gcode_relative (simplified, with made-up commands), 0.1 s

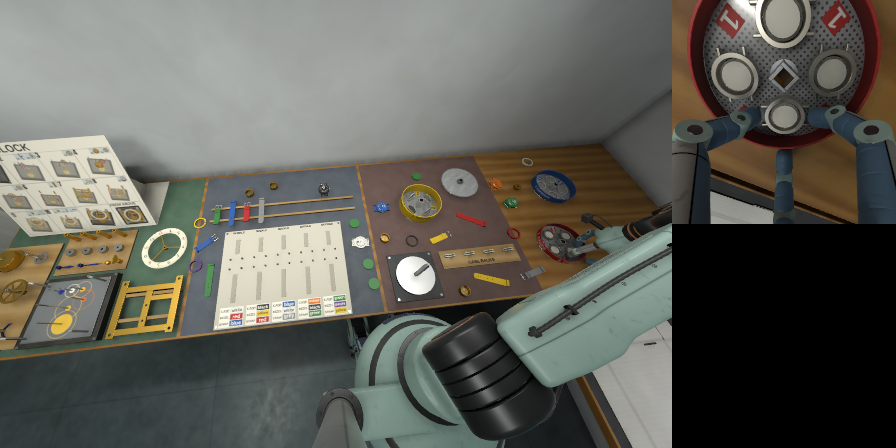R 196 -608 819, 0 0 -100, 5 -100 0, 49, tips 0 -33 147, 29 17 146, -26 15 146. Base. Head -6 63. Camera 35 203 1510, 45 -5 -89, -11 -99 0

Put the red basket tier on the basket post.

G91 G1 X0.0 Y0.0 Z0.0 A0.0 B0.0 C0.0 S51.3
